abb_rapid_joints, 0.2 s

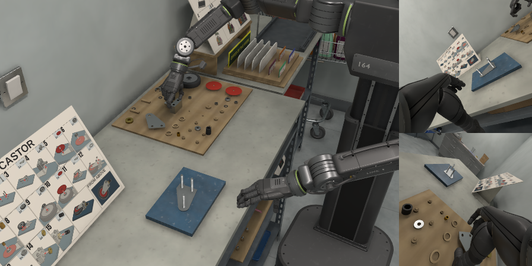R joints 97 112 -127 82 130 -33 -62, 280 -636 96, 0 0 -100, 100 8 0, 35, tips 13 7 93, 12 72 94, 5 37 62, -8 33 55, -18 32 50. L joints 73 1 -100 55 101 -19 -23, 588 -168 120, 12 -27 -96, -41 87 -29, 81, tips 13 10 103, 18 -89 104, 3 -90 105, -11 -90 102, -24 -88 86. Torso joints 839. Base. Camera 1316 100 938, -68 -41 -61, -52 85 0
T_ROB_R: MoveAbsJ [96.7,112.2,-126.7,82.0,130.1,-33.3,-62.2], vmax, fine, tool0;
T_ROB_R: g_MoveTo 35.1;
T_ROB_R: Set_thumb [12.7,6.7,93.0];
T_ROB_R: Set_index [12.3,72.0,93.9];
T_ROB_R: Set_middle [5.4,36.7,62.2];
T_ROB_R: Set_ring [-8.4,33.4,54.9];
T_ROB_R: Set_little [-17.9,32.4,49.7];
T_ROB_L: MoveAbsJ [73.1,1.0,-100.2,55.3,101.2,-19.2,-23.1], vmax, fine, tool0;
T_ROB_L: g_MoveTo 80.6;
T_ROB_L: Set_thumb [12.6,10.4,103.3];
T_ROB_L: Set_index [17.7,-89.1,104.2];
T_ROB_L: Set_middle [3.3,-89.6,105.2];
T_ROB_L: Set_ring [-10.5,-90.1,102.1];
T_ROB_L: Set_little [-23.7,-87.9,85.7];
Set_torso [839.2];
Set_base [0.0,0.0,0.0];

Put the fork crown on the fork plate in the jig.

T_ROB_R: MoveAbsJ [102.7,116.6,-129.1,72.4,133.9,-42.6,-73.9], vmax, fine, tool0;
T_ROB_R: g_MoveTo 35.7;
T_ROB_R: Set_thumb [13.2,6.2,93.0];
T_ROB_R: Set_index [12.3,72.2,93.9];
T_ROB_R: Set_middle [5.5,36.7,62.3];
T_ROB_R: Set_ring [-8.4,33.4,54.8];
T_ROB_R: Set_little [-17.7,32.4,49.7];
T_ROB_L: MoveAbsJ [73.1,0.9,-100.1,55.2,101.2,-19.2,-23.2], vmax, fine, tool0;
